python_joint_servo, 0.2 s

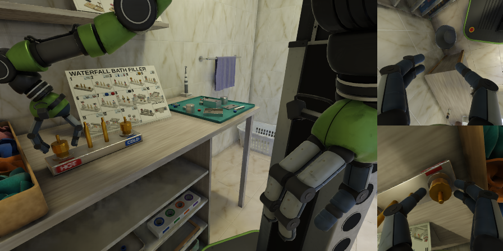R joints 2 39 37 -8 -112 -14, 611 -246 75, 5 2 -100, 98 20 5, 54, tips 0 -36 145, 12 35 147, -12 35 146. L joints 0 -44 136 0 -110 0, 210 220 132, 38 0 -93, -93 0 -38, 60, tips 0 39 145, 12 -38 146, -12 -38 146. Torso joints 768. Base. Camera 382 331 314, -27 -89 -36, -95 30 -2
right.servo_j([0.027, 0.681, 0.645, -0.141, -1.958, -0.246])
right.gripper.move(0.054)
right.move_thumb(0.000, -0.036, 0.145)
right.move_index(0.012, 0.035, 0.147)
right.move_middle(-0.012, 0.035, 0.146)
left.servo_j([0.001, -0.769, 2.370, 0.001, -1.912, -0.005])
left.gripper.move(0.060)
left.move_thumb(0.000, 0.039, 0.145)
left.move_index(0.012, -0.038, 0.146)
left.move_middle(-0.012, -0.038, 0.146)
torso.move(0.768)
base.move(0.000, 0.000, 0.000)

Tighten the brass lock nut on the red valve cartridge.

right.servo_j([-0.025, 0.621, 0.750, -0.420, -1.888, -0.707])
left.servo_j([-0.001, -0.769, 2.370, 0.001, -1.913, -0.003])
left.move_index(0.012, -0.039, 0.147)
left.move_middle(-0.012, -0.039, 0.147)
